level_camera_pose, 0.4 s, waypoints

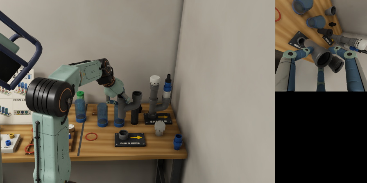R -45 663 1075, 36 83 42, 84 -49 25, 44, tips 0 -32 146, 26 15 146, -24 13 146. Base. Camera 896, 2 50 87, 100 -4 0
R489666519536583542584451525044t500500500i500500500m500500500 B500500500

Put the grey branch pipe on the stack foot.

R491681515537583542583450525029t500515495i484492494m519489491
